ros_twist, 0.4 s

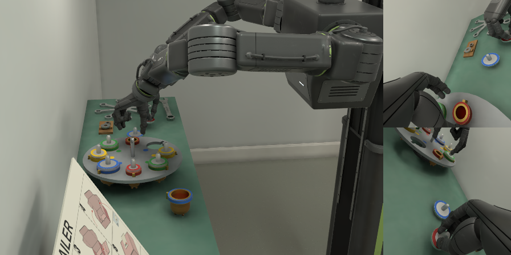R 479 -315 822, 0 0 -100, 76 65 0, 4, tips 13 29 104, 20 45 105, 5 46 105, -8 34 51, -17 33 46. L 535 -82 885, 0 0 -100, -79 61 0, 56, tips 13 -6 105, 20 -75 106, 5 -74 105, -9 -34 52, -18 -33 47. Base. Camera 539 1175 1419, -12 -91 -39, -99 13 1

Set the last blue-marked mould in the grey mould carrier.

right_twist: {linear: {x: 0.047, y: 0.194, z: 0.104}, angular: {x: 0.00, y: 0.00, z: 0.00}}
right_gripper: {position: 0.000}
right_thumb: {thumb_x: -0.002, thumb_y: -0.008, thumb_z: 0.005}
right_index: {index_x: 0.001, index_y: 0.004, index_z: 0.002}
right_middle: {middle_x: 0.000, middle_y: 0.000, middle_z: 0.000}
right_ring: {ring_x: -0.002, ring_y: 0.002, ring_z: -0.007}
right_little: {little_x: -0.002, little_y: 0.003, little_z: -0.008}
left_twist: {linear: {x: -0.055, y: 0.147, z: 0.050}, angular: {x: 0.00, y: -0.01, z: 0.53}}
left_gripper: {position: 0.065}
left_thumb: {thumb_x: 0.000, thumb_y: 0.000, thumb_z: 0.000}
left_index: {index_x: 0.000, index_y: 0.000, index_z: 0.000}
left_middle: {middle_x: 0.000, middle_y: 0.000, middle_z: 0.000}
left_ring: {ring_x: 0.000, ring_y: 0.001, ring_z: 0.003}
left_little: {little_x: 0.001, little_y: 0.000, little_z: 0.004}
cmd_vel: {linear: {x: 0.000, y: 0.000}, angular: {z: 0.000}}
